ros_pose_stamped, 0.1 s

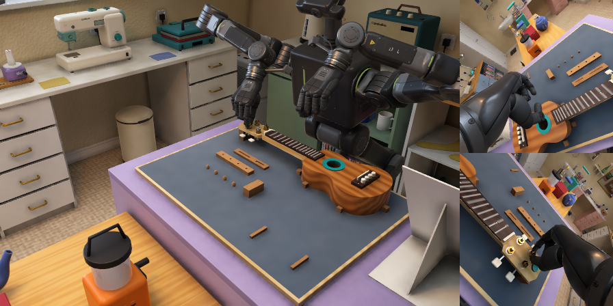R 429 -16 89, 0 0 -100, 95 31 0, 0, tips 14 37 124, 17 60 126, 7 44 68, -10 40 59, -21 39 54. L 434 235 203, 0 0 -100, -100 0 0, 10, tips 17 -29 106, 17 -65 108, 6 -43 74, -10 -40 66, -21 -39 59. Base. Camera 1245 870 686, -55 -66 -51, -77 64 -1
right_pose: {position: {x: 0.4293, y: -0.0158, z: 0.0891}, orientation: {x: 0.587, y: 0.810, z: -0.001, w: 0.000}}
right_gripper: {position: 0.0001}
right_thumb: {thumb_x: 0.0141, thumb_y: 0.0367, thumb_z: 0.1240}
right_index: {index_x: 0.0166, index_y: 0.0596, index_z: 0.1259}
right_middle: {middle_x: 0.0066, middle_y: 0.0440, middle_z: 0.0675}
right_ring: {ring_x: -0.0097, ring_y: 0.0400, ring_z: 0.0594}
right_little: {little_x: -0.0210, little_y: 0.0393, little_z: 0.0540}
left_pose: {position: {x: 0.4336, y: 0.2351, z: 0.2032}, orientation: {x: 0.708, y: -0.706, z: 0.002, w: 0.000}}
left_gripper: {position: 0.0101}
left_thumb: {thumb_x: 0.0173, thumb_y: -0.0289, thumb_z: 0.1063}
left_index: {index_x: 0.0175, index_y: -0.0646, index_z: 0.1080}
left_middle: {middle_x: 0.0063, middle_y: -0.0434, middle_z: 0.0742}
left_ring: {ring_x: -0.0099, ring_y: -0.0402, ring_z: 0.0660}
left_little: {little_x: -0.0211, little_y: -0.0388, little_z: 0.0595}
base: {forward: 0.0000, left: 0.0000, turn_left: 0.000}

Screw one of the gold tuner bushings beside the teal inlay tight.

right_pose: {position: {x: 0.4286, y: -0.0152, z: 0.0893}, orientation: {x: 0.779, y: 0.627, z: 0.000, w: 0.001}}
right_gripper: {position: 0.0000}
right_thumb: {thumb_x: 0.0164, thumb_y: 0.0503, thumb_z: 0.1191}
right_index: {index_x: 0.0184, index_y: 0.0446, index_z: 0.1207}
right_middle: {middle_x: 0.0066, middle_y: 0.0440, middle_z: 0.0645}
right_ring: {ring_x: -0.0098, ring_y: 0.0409, ring_z: 0.0580}
right_little: {little_x: -0.0211, little_y: 0.0403, little_z: 0.0520}
left_pose: {position: {x: 0.4337, y: 0.2353, z: 0.2031}, orientation: {x: 0.708, y: -0.706, z: 0.003, w: 0.001}}
left_thumb: {thumb_x: 0.0173, thumb_y: -0.0290, thumb_z: 0.1063}
left_index: {index_x: 0.0172, index_y: -0.0651, index_z: 0.1078}
left_middle: {middle_x: 0.0063, middle_y: -0.0436, middle_z: 0.0745}
left_ring: {ring_x: -0.0099, ring_y: -0.0402, ring_z: 0.0662}
left_little: {little_x: -0.0216, little_y: -0.0388, little_z: 0.0595}
base: {forward: 0.0001, left: 0.0000, turn_left: 0.000}
